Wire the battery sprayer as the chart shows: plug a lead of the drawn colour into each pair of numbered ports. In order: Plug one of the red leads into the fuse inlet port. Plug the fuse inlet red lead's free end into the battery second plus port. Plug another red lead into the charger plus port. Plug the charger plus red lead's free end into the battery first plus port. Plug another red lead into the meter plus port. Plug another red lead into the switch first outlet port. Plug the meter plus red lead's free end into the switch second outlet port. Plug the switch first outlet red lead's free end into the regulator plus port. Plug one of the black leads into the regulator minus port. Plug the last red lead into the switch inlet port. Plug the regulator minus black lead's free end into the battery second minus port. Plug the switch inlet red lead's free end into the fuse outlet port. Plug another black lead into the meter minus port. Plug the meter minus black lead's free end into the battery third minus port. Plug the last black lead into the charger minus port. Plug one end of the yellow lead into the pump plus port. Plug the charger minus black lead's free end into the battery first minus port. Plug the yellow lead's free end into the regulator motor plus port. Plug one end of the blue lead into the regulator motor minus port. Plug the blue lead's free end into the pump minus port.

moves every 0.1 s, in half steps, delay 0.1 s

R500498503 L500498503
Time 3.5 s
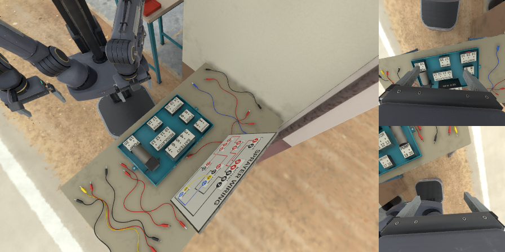C568 R378657326500600500414500449110e324601383 L454669351500600500586500551110e458602429

B504499504
B515498514
B530496526
B544494538
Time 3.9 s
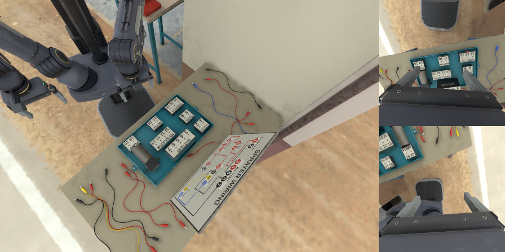C568 R384657322500600500416500445110e329601375 L459669349500600500584500555110e461602426

B554493547
B559493551
B559494551
B555494548
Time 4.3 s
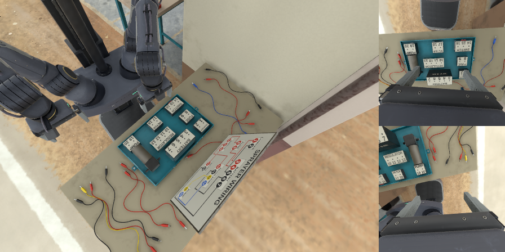C568 R412657300500600500425500434110e349601346 L483669338500600500575500566110e472602416

B546495541
B534495530
L496498505 B518497516
hold
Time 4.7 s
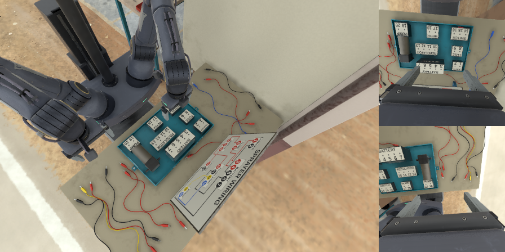C568 R431657289500600500431500427110e363601330 L498670334500600500569500573110e480602411

hold
hold
hold
hold
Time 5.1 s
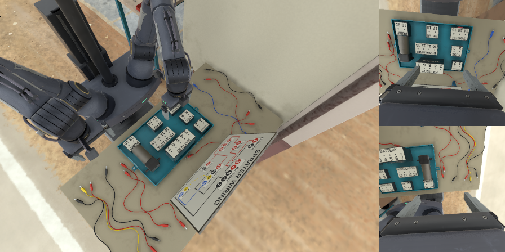C568 R431657290500600500431500427110e363601330 L497669334500600500569500573110e480602410

hold
hold
R502512496501492502460 L512510505501506502460
R508528486502484503460 L528522505504514502460
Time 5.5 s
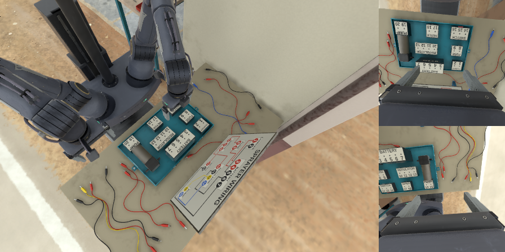C568 R431658289500600500433500426110e364601329 L498670335500600500570500572110e480602410

R512542480504474507460 L541534504505524504460
R512546477504468507500 L547538506506532506460
R511548475504466507466 L551540508507536505468
R511548475505464509500 L552542510507536505500
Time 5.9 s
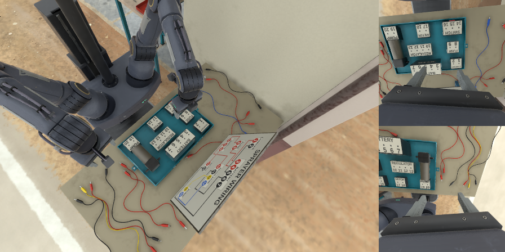C568 R434668284494600503450500413070e370602322 L508678335496600505583500555063e486606405

R513548474505464509500 L553544509507536505500
R515550473502464508500 L553544509509536504500
R513548474502464508500 L552542507508536502500
R513548474502464508500 L552542507508538502500
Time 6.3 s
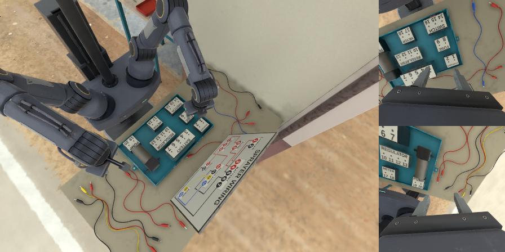C568 R437678278487599504475500403060e377605314 L519688337495599513595500532060e492611400

R513548474500464509500 L553542509510538501500
R512548477499464510500 L551542508510536501500
R512548477499464510500 L551542508509534500500
R514548476500464509500 L552542507509534500500
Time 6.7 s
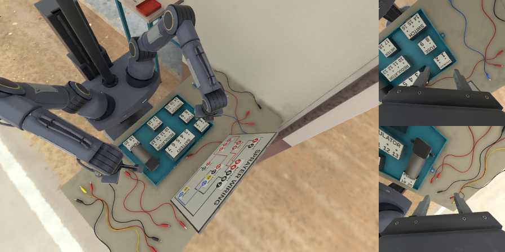C568 R440689273480598500501500400060e384609307 L530697338499598521600500505060e498617394

R513550474499464510500 L552542507509536500500
R513548474498466508500 L552540507508536498500
R512546477498466508500 L551540508508536498500
R513548474496464509500 L552542510510536497500
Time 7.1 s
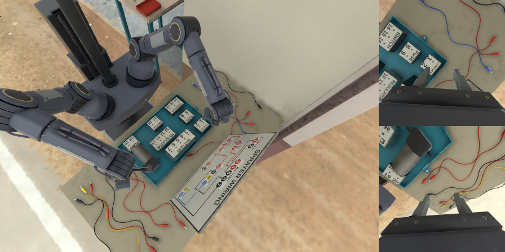C568 R443700267474596493527500404060e391614301 L542706339505596527598501479060e503624389

R513548474496464509500 L552542507509536495500
R513548474495464507500 L552542507509536495500
R514548476495464507500 L552542507509536495500
R512548477495464507500 L551542508509534495500
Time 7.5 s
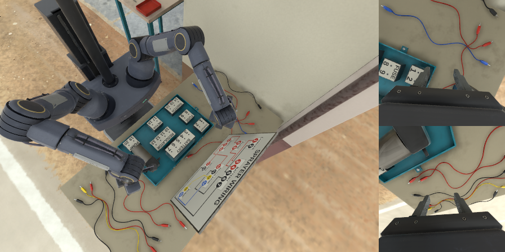C568 R446710261471594483552500414060e398619296 L553715340516594531589500454060e507630386

R513548474493464508500 L552542507506536494500
R511546475492466507500 L550538506506534494500
R512540480495474503500 L541534507504526495500
R507530484497482502500 L530524504502516496500
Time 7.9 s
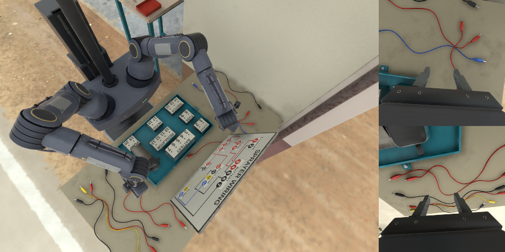C568 R449720256472592472570500429060e403623293 L564724342526592530576500434060e511636384

R504516491e507516487 L516512505501508497500
hold
hold
hold
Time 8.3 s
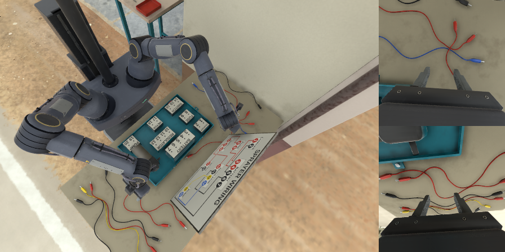C568 R449723255472591470573500432060e403625291 L566726342528591530573500432060e511637384

hold
hold
R498498504
L497498502
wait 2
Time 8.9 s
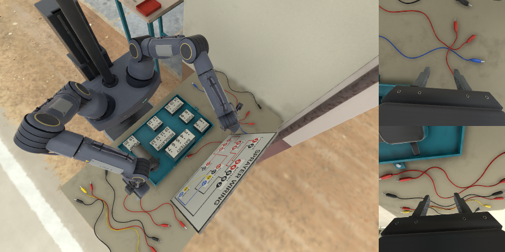C568 R449723255472591470573500432060e403625291 L566726342528591530573500432060e511637384

hold
R497484502498508501463 L499480503498496501490
R495472503498518504500 L497460506498492504500
R492468502496528505500 L490438515494486506500
R488474502496534505500 L484424525491480508500
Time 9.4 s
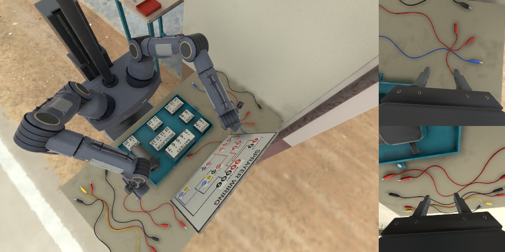C568 R449719255468591472567500426045e404624292 L565720343525592529576500435054e511633387

R481480504494536506500 L477416541487476510500
R477484504495536507500 L467418555487472510500
R474490503497536506500 L458438572486472508500
R472494504497538506500 L450458586484470509500
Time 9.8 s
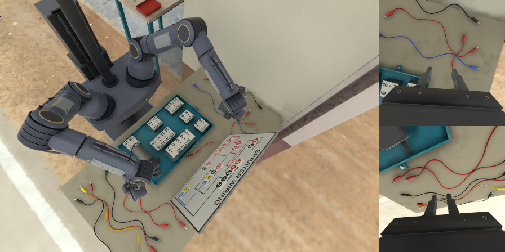C568 R445715255458588479545500411023e406624293 L560704352515596524586500450050e507621401

R472496504498536508500 L446474592484470509500
R472496504498536508500 L445476593484470509500
R472498504498536508500 L445478593485472506500
R472498504499538507500 L444478592484472504500
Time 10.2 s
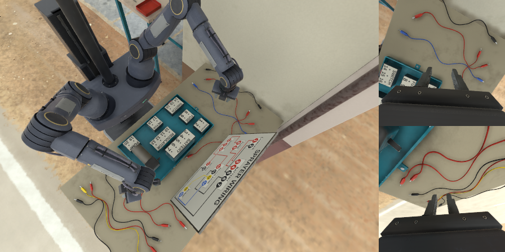C568 R439715256449585489520500402023e408626292 L549698371505599515595500469050e498610421

R472500504499538507500 L445478593484470504500
R471498502499536507500 L446478592484472504500
R472500504499536507500 L447480590483472503500
R472500504500536509500 L445480591483472503500
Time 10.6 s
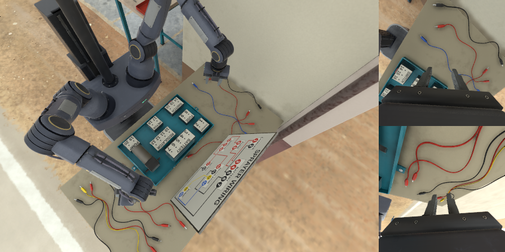C568 R434715257443582504493500400023e408629290 L538694390501600503599500489050e481603439

R472500504502536508500 L447480590485474502500
R472502504501536506500 L447480590484474500500
R471504502501536506500 L444478592484472500500
R472502504504536507500 L446478588484472500500
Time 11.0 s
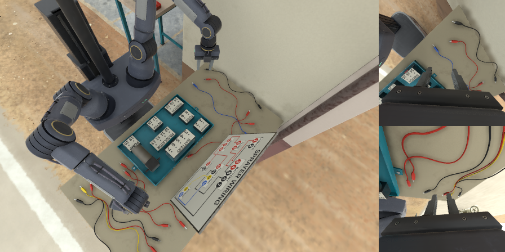C568 R428715257442579520466500406023e408632287 L526690409501600491600500510050e460601452

R472504504504536507500e486520480 L453478579486474499500
R474504503504534507500 L459478569489478497500
R472504504503530505500 L468482553492486498500
R474504503502524503500 L478486538496492500500
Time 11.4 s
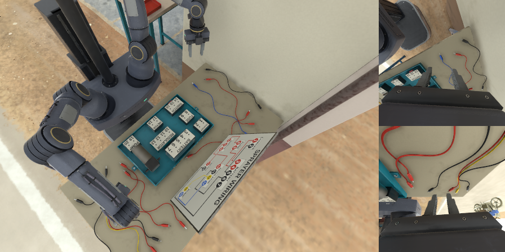C568 R423716258446575537443500418023e405635284 L517685425506598481596500527050e441603458

R483502503501514502500 L490494519
R494500501 L497498506
L499500503
hold
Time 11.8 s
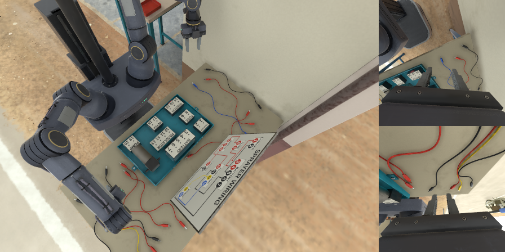C568 R420717258448574543436500423023e403635283 L515684428506598480596500529050e439604458

R500498504
R504502516
R512508530
R520514551
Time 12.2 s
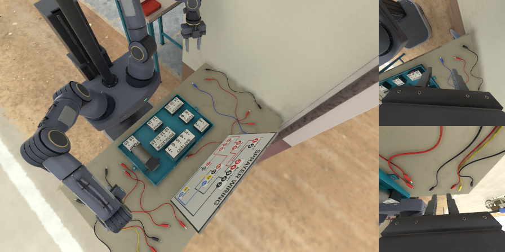C568 R421717260448574542436500423023e404634284 L515684428506598480596500529050e439604458

R528520567503498501500
R535524582
R537526585
R532528581
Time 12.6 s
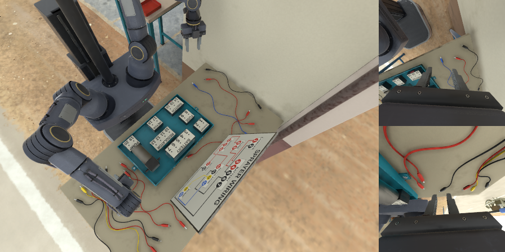C568 R427722274447574543437500422023e407632287 L515684428506598480596500529050e439604458

R526532570500500500500
R513534548
R503532526
R498520508
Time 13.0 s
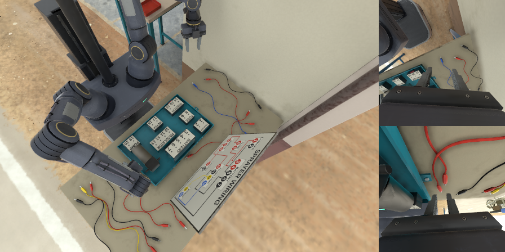C568 R432729287447573542437500422023e411633287 L515684428506598480596500529050e439604458

R497506502
hold
hold
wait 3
R499498498
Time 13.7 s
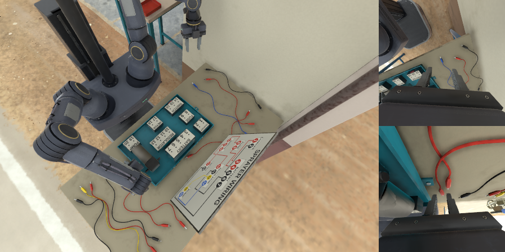C568 R431731287447573543437500422023e411634287 L515684428506598480596500529050e439604458

hold
hold
hold
R496508505501500502500
R494518506502498503500
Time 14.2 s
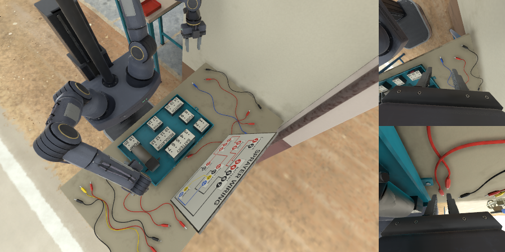C568 R431731287447573543437500422023e411634287 L515684428506598480596500529050e439604458

R495518503
R497512499
R498506501
hold
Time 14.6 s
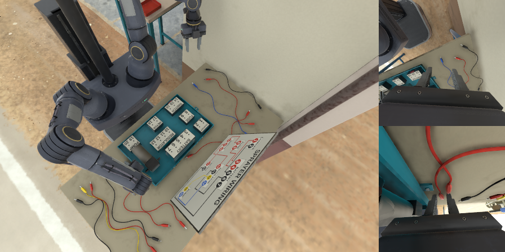C568 R431734288446572543438500422023e413636286 L515684428506598480596500529050e439604458

R498502501500500500477
hold
hold
hold
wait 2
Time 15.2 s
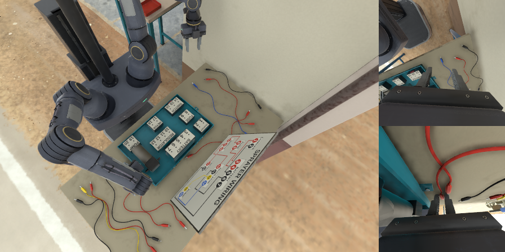C568 R431734287446572543438500422010e413636286 L515684428506598480596500529050e439604458

hold
hold
R498482501499500498500
R499460498497500495500
R501434493491498489500
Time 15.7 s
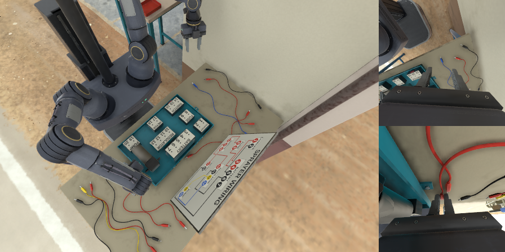C568 R431730287447573542438500422010e411633287 L515684428506598480596500529050e439604458

R503420485486494483500
R504412479482492476500e438430540
R506412474479492471500e429434545
R504412470478492469500e431440548
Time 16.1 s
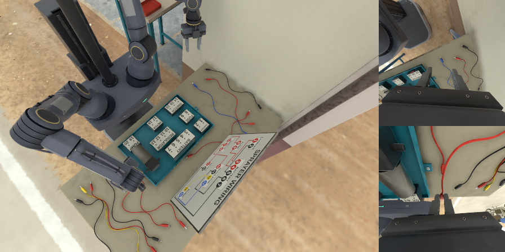C568 R432713283458586530442500419010e399619296 L515684428506598480596500529050e439604458

R506406467478492469500
R506402467480490468500
R507396464480490468500
R507394464480492468500
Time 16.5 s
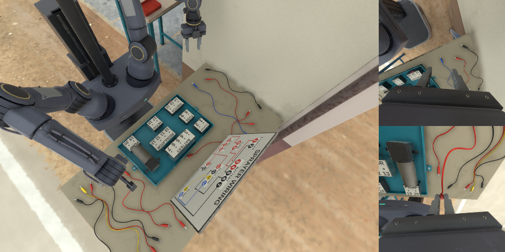C568 R434693276478597514448500415010e384609307 L515684428505598480596500529050e439604458

R507394464480492468500
R507392464480492465500
R507392464481492467500
R506394467481492467500
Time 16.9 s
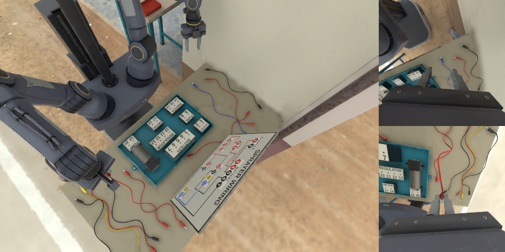C568 R435670268502600499453500412010e373604317 L515684428506598480596500529050e439604458

R508396470483490466500
R508398477482490464500
R509402488483492466500
R509406504485492465500
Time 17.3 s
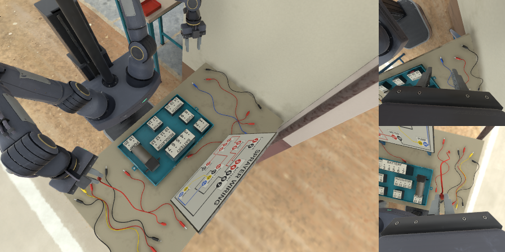C568 R437648263527595487459500409010e367602325 L515684428506598480596500529050e439604458

R510412522484490463500
R510418547486490462500
R513426568488490466500
R520434588489490467500
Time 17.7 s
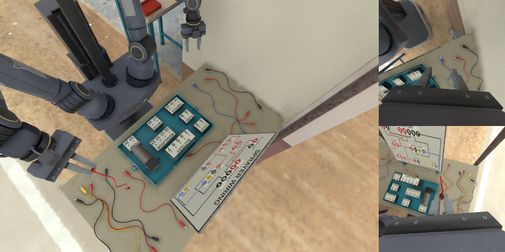C568 R440631271552583480465500406010e358601338 L515684428506598480596500529050e439604458

R526444598490490471500
R535454602493490479500
R545464603497488486500
R556476599500486491500
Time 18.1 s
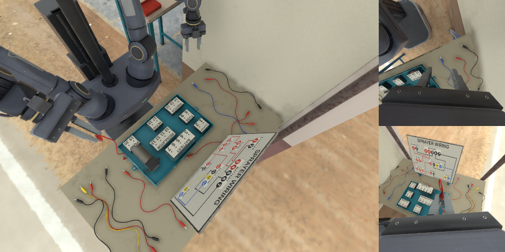C568 R447621292566572480472499404010e349603348 L515684429506598480596500529050e439604458

R564486597500484496500
R570492596499484498500
R571496593499484498500
R572498588501484497500
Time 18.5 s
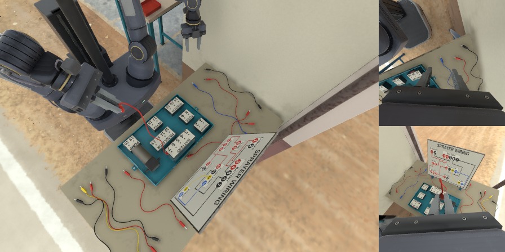C568 R461619313570571487483499401010e351603344 L515684429506598480596500529050e439604458

R575498588502482499500
R575498588500482500500
R572498588499482498500
R573498589501484497500
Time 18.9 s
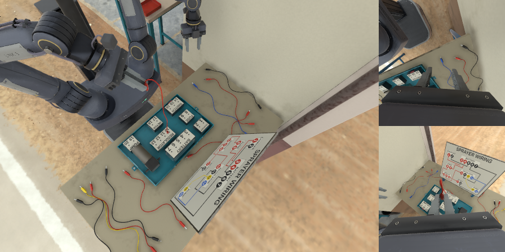C568 R477619332571571496496499400010e362601331 L515684429506598480596500529050e439604458

R574498587502484499500
R576500590500482500500e608506439
R577502587500484500500
R577504587500484500500
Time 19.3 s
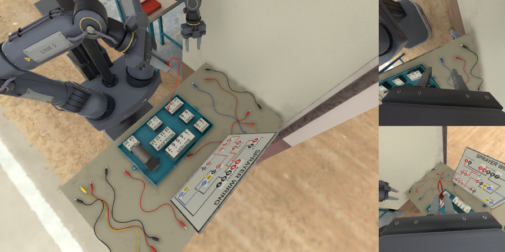C568 R494619350570571505507500400010e384602319 L515684428506598480596500529050e439604458

R578506585499484498500
R580510581501486497500
R583516575501488497500
R587524565
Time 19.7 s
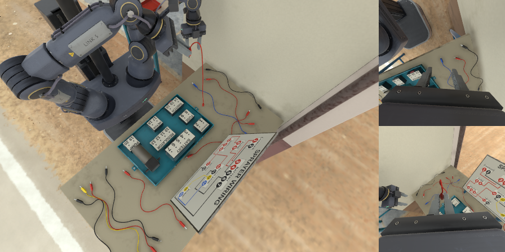C568 R511621367570571512517500402010e407605322 L515684429506598480596500529050e439604458

R591532559499494498500
R590538553
R591542547e593540542 L497498499
R591544543502498499500
